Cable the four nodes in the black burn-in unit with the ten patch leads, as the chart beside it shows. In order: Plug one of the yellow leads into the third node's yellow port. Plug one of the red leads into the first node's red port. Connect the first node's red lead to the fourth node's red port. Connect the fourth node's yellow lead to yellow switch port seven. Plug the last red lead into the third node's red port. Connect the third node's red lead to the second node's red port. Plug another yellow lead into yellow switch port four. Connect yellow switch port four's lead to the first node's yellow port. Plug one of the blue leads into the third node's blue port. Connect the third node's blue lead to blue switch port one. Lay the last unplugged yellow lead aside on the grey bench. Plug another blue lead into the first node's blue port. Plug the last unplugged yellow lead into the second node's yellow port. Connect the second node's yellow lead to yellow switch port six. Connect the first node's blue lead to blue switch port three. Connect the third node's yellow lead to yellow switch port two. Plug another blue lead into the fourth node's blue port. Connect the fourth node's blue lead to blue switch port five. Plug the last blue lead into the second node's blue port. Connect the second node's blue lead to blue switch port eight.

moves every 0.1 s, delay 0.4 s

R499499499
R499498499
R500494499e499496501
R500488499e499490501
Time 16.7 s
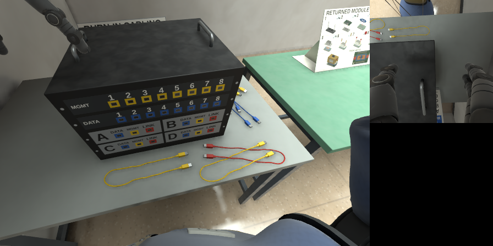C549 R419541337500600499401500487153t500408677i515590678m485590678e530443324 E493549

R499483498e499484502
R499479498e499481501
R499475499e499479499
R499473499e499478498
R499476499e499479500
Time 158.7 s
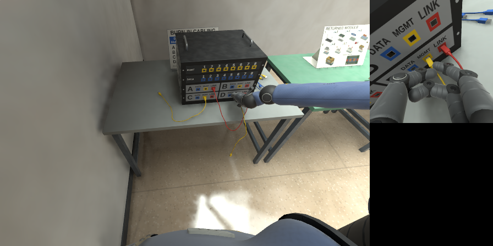C550 R586678450506563578582541460000t500501664i515511673m485475619e664567327 E493549

Rt500495503i500504504
Rt500499502i500500503
Rt500502501
hold
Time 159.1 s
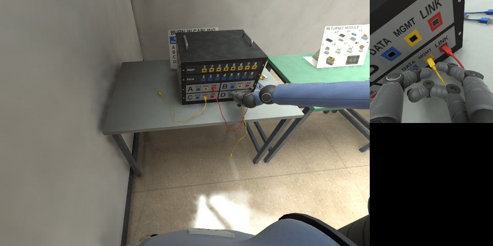C550 R586678451506563578582541461000t500489665i515522673m485475619e664567327 E493549

hold
R499498500
R499498502
hold
hold
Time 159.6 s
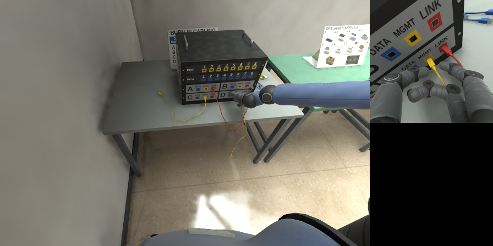C550 R586678450506563578582541461000t500485668i515527678m485475619e664567327 E493549

hold
Rt500513499i500490501
Rt500516496i500481493
Rt500514497i500481493
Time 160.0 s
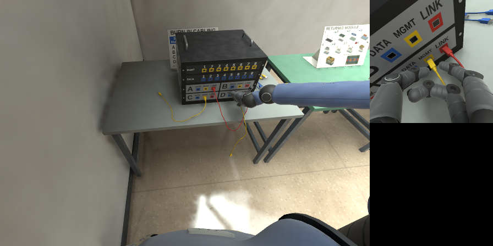C550 R586678451506563578582541461000t500485668i515527678m485475619e664567327 E493549

Rt500511495i500482492
Rt500516491i500482492
Rt500519489
Rt500521488
Rt500521488
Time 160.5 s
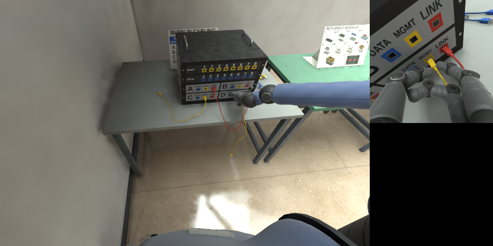C550 R586678451506563578582541461000t500494668i515520676m485475619e664567327 E493549

Rt500520488
hold
hold
R499498501
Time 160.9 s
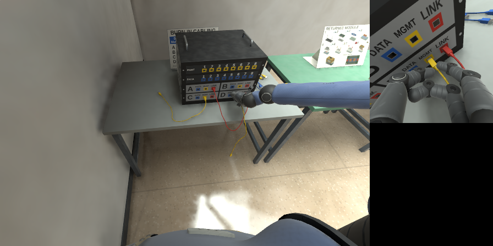C550 R586678451506563578582541461000t500498668i515521677m485475619e664567327 E493549

R497497503
hold
hold
hold
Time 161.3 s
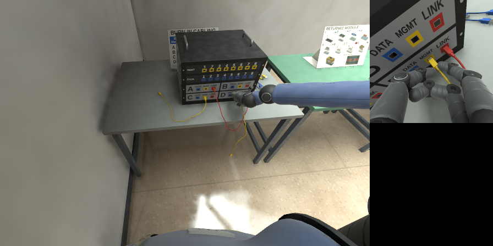C550 R586677451506562578583541461000t500499669i515523677m485476619e664567327 E493549

R498498504
R497498507
hold
Rt500495499
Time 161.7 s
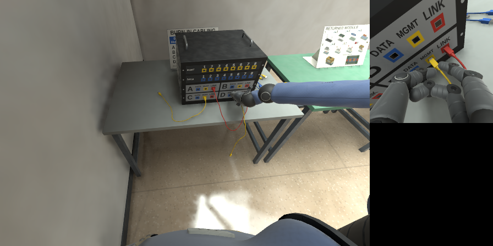C550 R585677452506563578582541461000t500501668i515525677m485476620e663567328 E493549

R498499505t500490501
Rt500489501
Rt500492500
R496497504t500500497e498498503
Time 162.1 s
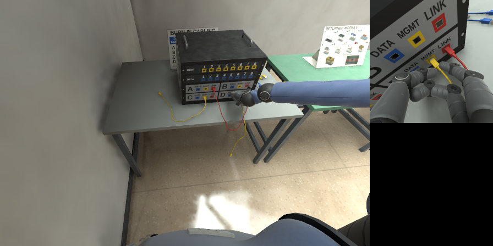C549 R585677453507563578582541460000t500503667i515527677m485476620e663567329 E493549

R495496506t500509494e495499505
R495496507e497499504
Rt500515496
Rt500518493
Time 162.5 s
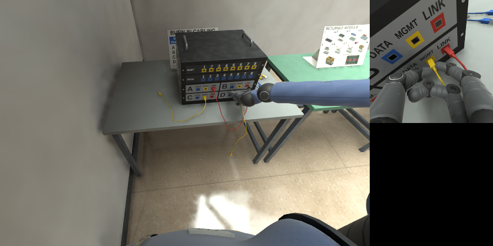C550 R585678453507563577582541460000t500491668i515517674m485475619e662567329 E493549

Rt500519490
Rt500521488
Rt500521487
R500498499
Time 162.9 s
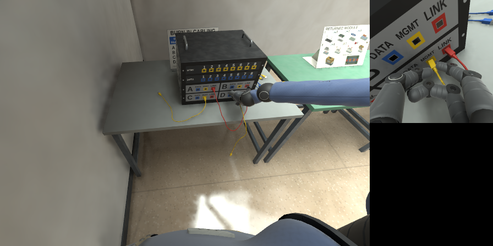C549 R585678454507563578582541460000t500494667i515520674m485475619e662567330 E493549

R502499493
R502499493
hold
R501499497
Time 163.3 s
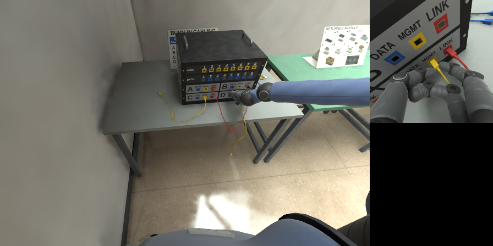C549 R585677454507563578582541460000t500500667i515526676m485475619e662567331 E493549

hold
hold
R499499499
R497498501
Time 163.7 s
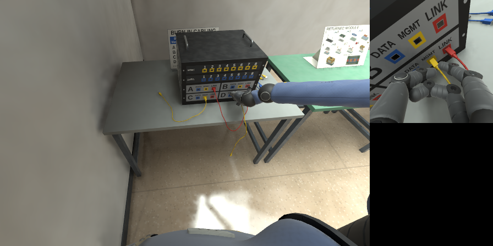C550 R585677452506562578582541461000t500501667i515525677m485476619e663567328 E493549

hold
hold
hold
R498498502
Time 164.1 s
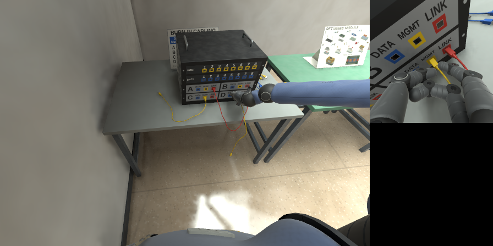C550 R585677452506562578583541461000t500501667i515524677m485476619e663567328 E493549

R496498505
hold
hold
R498499504
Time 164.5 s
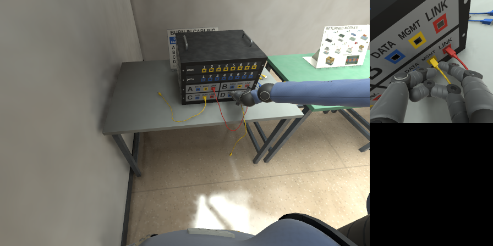C550 R584677453506563578582541461000t500502667i515525677m485476620e663567329 E493549

hold
hold
R498498505
R497498507
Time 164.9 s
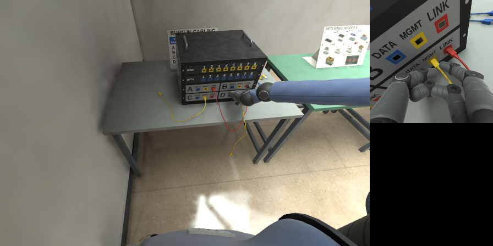C549 R584677454507563578582540460000t500503666i515527677m485476620e662567331 E493549

hold
R498498507
hold
R498498506
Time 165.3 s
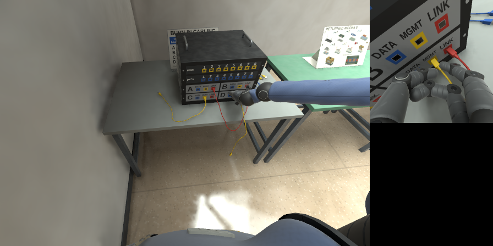C549 R584677454507563577582540460000t500504666i515528677m485476620e662567331 E493549

R498498505
R501498500
R503498495
R503498494
R502498496
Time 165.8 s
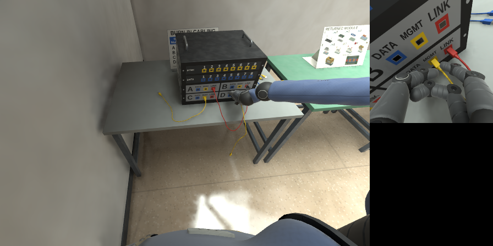C549 R584677454508563577582540459000t500505665i515529677m485477620e661567331 E493549

Rt500490505
Rt500491504
R497498499t500491504
Rt500492501
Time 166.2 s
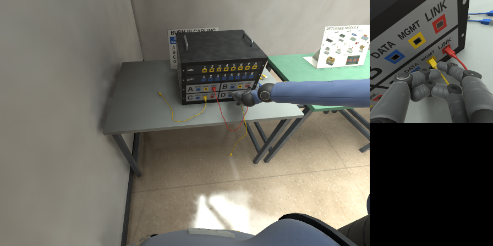C550 R585677452507563578582541460000t500509661i515520676m485478620e663567329 E493549

Rt500493499
hold
Rt500501499
Rt500504501
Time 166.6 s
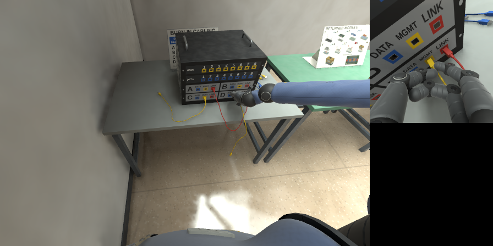C550 R586677452507563578582541460000t500502663i515515674m485476620e663567328 E493549

Rt500501504i500502499
Rt500489506i500508498
Rt500484505i500508498
Rt500489503i500508498
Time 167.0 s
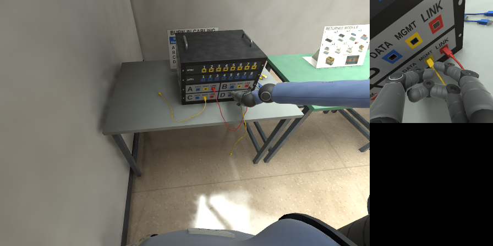C550 R586677452507563578582541460000t500497662i515514674m485475619e663567328 E493549

Rt500495501i500508497
Rt500501500i500511499
Ri500513504
Ri500505504
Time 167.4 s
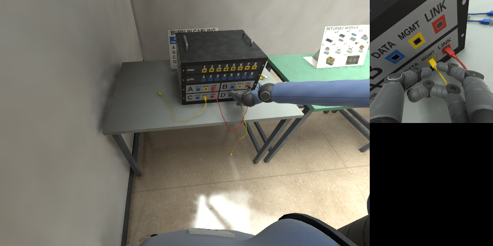C550 R585677452506563578582541460000t500487668i515521672m485475619e663567328 E493549

Ri500500503
Ri500499503
Ri500500503
Ri500501503
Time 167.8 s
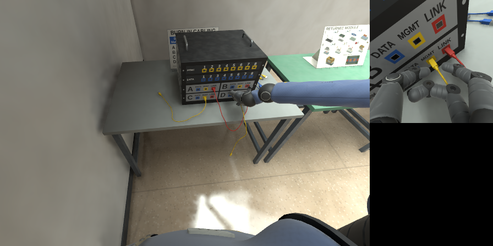C550 R585677452506563578582541461000t500487669i515534673m485475619e663567328 E493549

Ri500501502
hold
R500495494
R501490488
R503484479
R504481471
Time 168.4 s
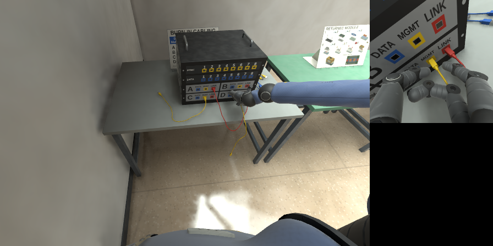C550 R585677452506563578582541461000t500487668i515534677m485475619e663567328 E493549

R504482466e517492478
R503484465e517492478
R501487470e514495481
R500491478e509498486
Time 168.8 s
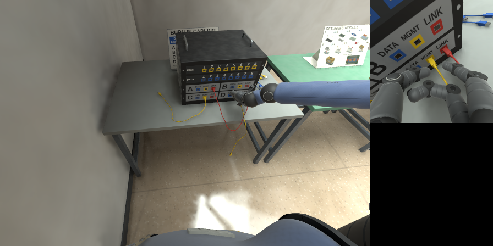C550 R586674447506563578582541461000t500487668i515535678m485475619e666565324 E493549

R500495488e505500492
Re502500497
hold
hold
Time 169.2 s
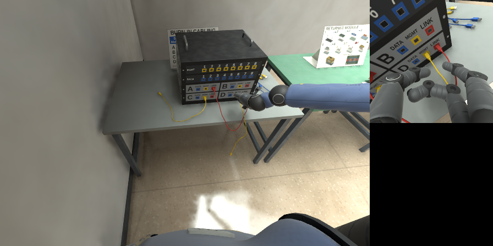C550 R587667434506562578582541461000t500487668i515535678m485475619e673562315 E493549

Rt500494500i500496500
Rt500491501
Ri500496500
Rt500496500
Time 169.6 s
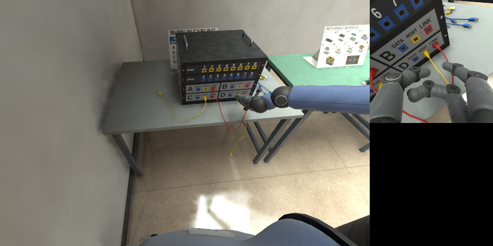C550 R588666431506563578582541461000t500487668i515535678m485475619e674562314 E493549

hold
hold
hold
hold
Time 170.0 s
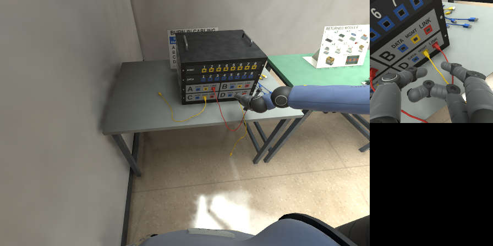C550 R588666431506563578582541461001t500479669i515531678m485475619e674562314 E493549

hold
R499494499499499504500
R501491497497499510500
R510491488494502517500
R519494478492504522500
R528496471490507526500
R532498466489509528500
R534499462488510528500
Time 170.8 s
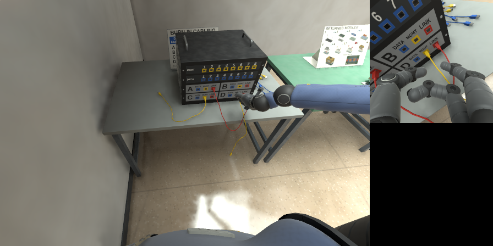C550 R588665431501564577580546460002t500478669i515530678m485475619e676561310 E493549

R536499460487512527500
R538499457486513526500
R537502458484514525500
R529521468482514521500
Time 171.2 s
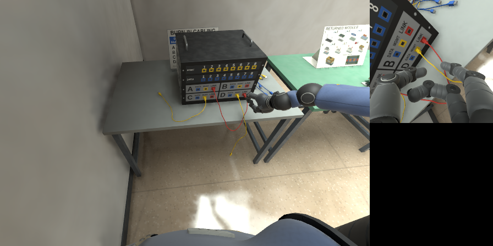C550 R598664420484572568555564446002t500478669i515530678m485475619e686559290 E493549

R518543481480513518500
R507559493480512515500
R503565499481511514500
R501565500483511514500e488513545
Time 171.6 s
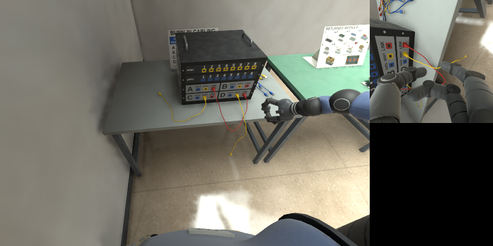C549 R613664403469575558517565426002t500478669i515530678m485475619e692557267 E493549

R501564499484512514500
R500564500484514514500
R500566498483515514500
R500564499484516514500
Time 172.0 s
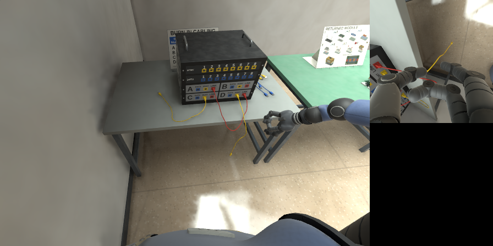C549 R618687398459581542489541410002t500478669i515530678m485475619e690560276 E493549

R500563499485516514500e478539535
R500559499488515513500e477540531
R501555499490515512500e477543524
R501555498491515510500
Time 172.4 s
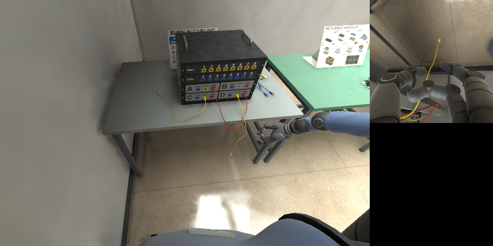C549 R618716398449580531465513407002t500478669i515530678m485475619e684569293 E493549

R500557499491515509500
R499557500492515509500
R497557501493514508500
R494558504494513507500
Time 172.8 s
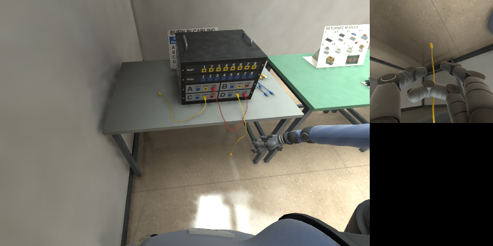C550 R618742398439575527445485417002t500478669i515530678m485475619e674585306 E493549

R487553511496511506500
R482546516497508503500
R481533517499505501500
R484519515
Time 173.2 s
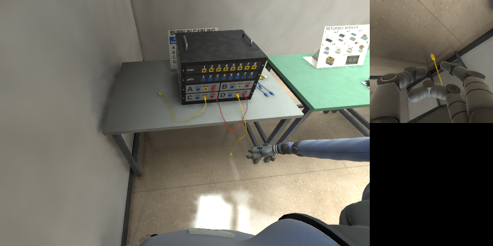C550 R618767398435570529434466433002t500478669i515530678m485475619e663609310 E493549

R491508508
hold
hold
hold
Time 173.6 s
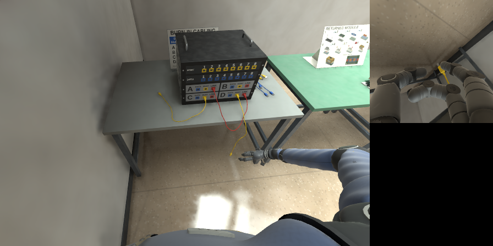C550 R611787404433567532430457443002t500478669i515530678m485475619e646632312 E493549

hold
hold
hold
R500497501
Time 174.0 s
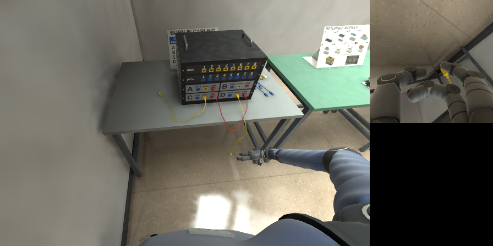C550 R609790406434567533429458443002t500478669i515530678m485475619e642635313 E493549

hold
hold
hold
R496498496500505500500
R493497494500511500500
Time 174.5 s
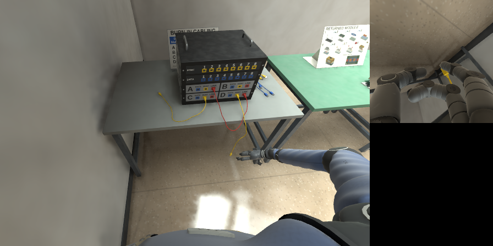C550 R609789407434567533429459443002t500478669i515530678m485475619e642635313 E493549

R489496490500518500500e520495480
R485495488500524500500
R482495485500529500500
R481494485501532500500
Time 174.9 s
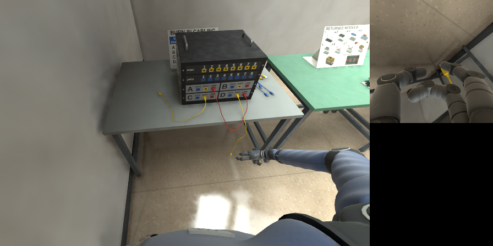C550 R608790406436567536426458447002t500478669i515530678m485475619e644635312 E493549

R480495484501533500500
R481495485501532500500e500515478
R481496490501530501500e494517485
R484497498501525501500
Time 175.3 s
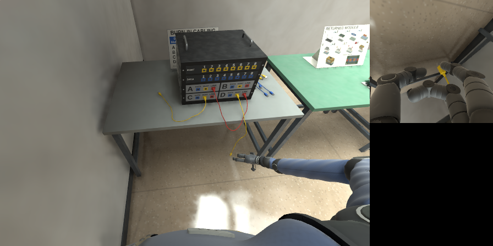C550 R603788403450568553414458471002t500478669i515530678m485475619e654632302 E493549

R492498509501515500500
R499498517
R501499513
hold
